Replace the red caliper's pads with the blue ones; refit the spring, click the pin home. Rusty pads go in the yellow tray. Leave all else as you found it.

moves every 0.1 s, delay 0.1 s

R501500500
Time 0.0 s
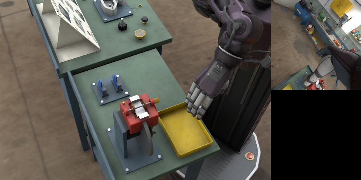C555 R544680368500600500431500427081t513490603i518589604m503590605r489590602l476588586e533628448

B497499502
B488495507
B476490515
B463485522
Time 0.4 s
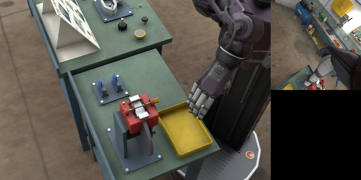C555 R547681370501600501433501426081t513490603i518589604m503590605r489590602l476588586e536628451

B454481527
B447478531
B443476535
B440475536
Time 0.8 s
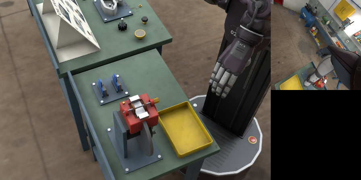C555 R564680389500600500440500420081t513490603i518589604m503590605r489590602l476588586e545628468

B442475535
B445476534
B451479530
B460484524
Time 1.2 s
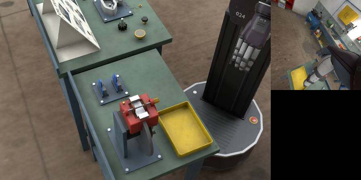C555 R581679411500600500448500415081t513490603i518589604m503590605r489590602l476588586e554628486

B469488519
B481492512
hold
hold
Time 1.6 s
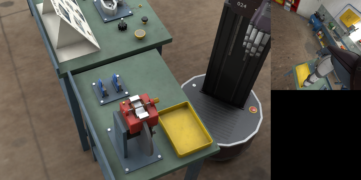C555 R587679419500600500451500413081t513490603i518589604m503590605r489590602l476588586e556628493

hold
hold
hold
hold
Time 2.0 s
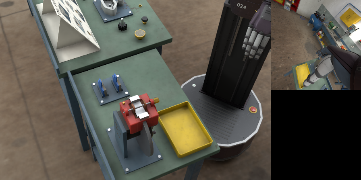C555 R586680418500600500451500413081t513490603i518589604m503590605r489590602l476588586e556628493

hold
hold
hold
Rm500498500
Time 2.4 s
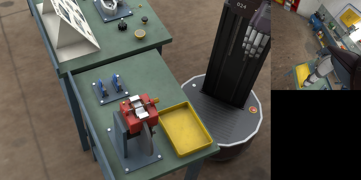C555 R586680418500600500451500413081t513490603i518589604m503590605r489590602l476588586e556628493

Ri498500500m500484499r500491501l500498501
Ri496500500m500463488r500464495l502480506
Ri496500500m501453468r502446473l505455497
Ri497500500m502463463r502455456l506448474
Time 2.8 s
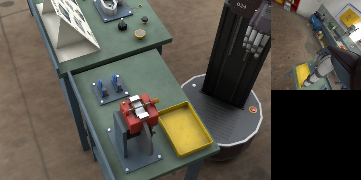C555 R586680418500600500451500413069t513490603i514589604m504554594r489556597l478568591e556628493

Rm502482472l504465460
Rm501495487
Rm500498494l500499486
Rt500501500i500499500m500500496r500500495l500501495
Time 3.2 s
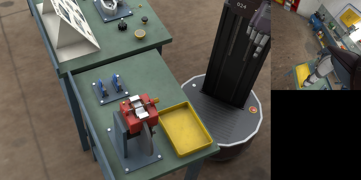C555 R586680418500600500451500413061t513489603i513589604m505536566r491533559l482533552e556628493

R495501500500498500500t500511501i500489501m500500497
R484502500500494500500t500512501i500487501
R470509500500489500500t500515501i500485501
R458520499500485500500t500512500i500494500
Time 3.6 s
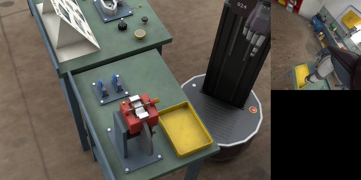C555 R580681418500600500459500409042t513501604i513576605m505536563r491533555l482533550e549630494

R451528497500483500500t500506500i500494500e451522509
R448532496500482500500t500502500i500499500e450528509
R449533496500481500500t500512499i500487499m500500499r500501499l501500499e452533509
R450534495500481500500t499500500i500498500r500501500l501500500e455537508
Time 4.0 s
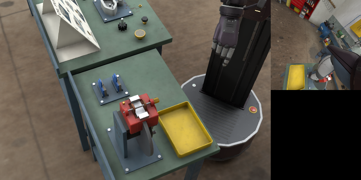C555 R558694417500600500484500401032t513509605i513570605m505536563r491534555l482533550e528641498

R450535494500481500500t501516498i501483498m500500498r500500499l500500499e460540507
R450534493500481501500t500497500i500504500m500500501r500500501l500500501
R449534491500481501500t500497500i499504500m500500501
R449533489499481501500i499509501
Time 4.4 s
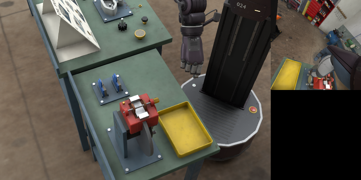C555 R536709414500600501512501401024t513514604i513565605m505536562r491534556l482533550e513659500

R452531488499481500500
R454529487500482501500
R465525489500486501500
R479520492499491501500
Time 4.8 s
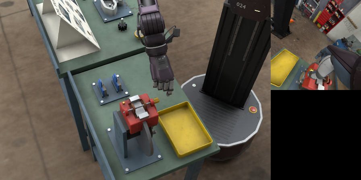C555 R517721409501600501535501406030t512510604i513569605m505536563r491534556l482533550e509676496

R491512496499495501500
R498505499
hold
hold
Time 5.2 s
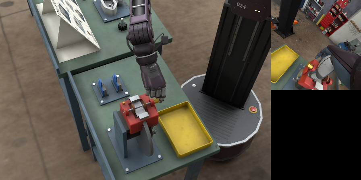C555 R514725408500600500539500408030t512510604i513569605m505536563r491534556l482533550e509680494

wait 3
R502498501
R503498501
hold
hold
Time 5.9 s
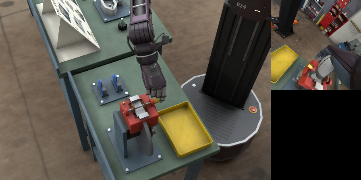C555 R515725408500600500539500408030t512510604i513569605m505536563r491534556l482533550e509679494

R501501500t500502500i500499500
R500509498t500506500i500495500
R500517496e502506495
R501519497t500505500i500495500
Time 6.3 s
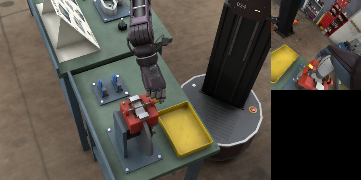C555 R514728407500600500539500408024t512514604i513565606m505536563r491534556l482533550e509681493

R501514498t500504500i500495500
R501508500t500504500i500495500
Ri500494500
Rt500504500i500494500
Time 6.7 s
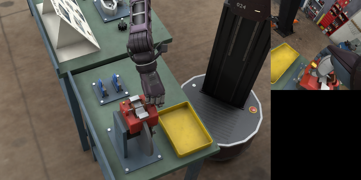C555 R514733406500600500539500408017t513518604i513560606m505536563r491534556l482533550e509683492

Rt500504500i500494500
Rt500504500i500494500
Rt500504500i500494500
Rt500504500i501494500
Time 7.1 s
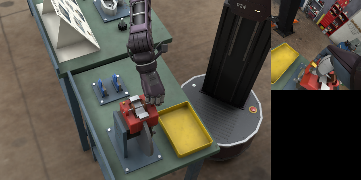C555 R514733406500600500539500408010t513522604i513554606m505536563r491534556l482533550e509683492

Rt500504500i501494500
Rt500505500i500498500
Rt500505500
Rt501508497i502489496m500500499r500500499l500500499
Rt502523490i505473487m500500498r500500497l500500498
